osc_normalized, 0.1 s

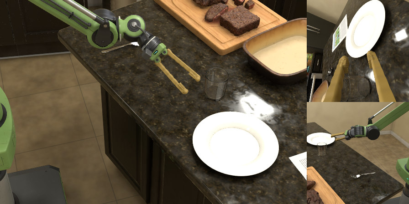R 737 -292 122, 54 -69 -48, -72 -8 -69, 42. Camera 227 -1423 1223, 23 68 -69, 95 -31 2

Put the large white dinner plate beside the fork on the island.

[-0.070, -0.074, -0.048, 0.080, -0.154, -0.106, 0.47]
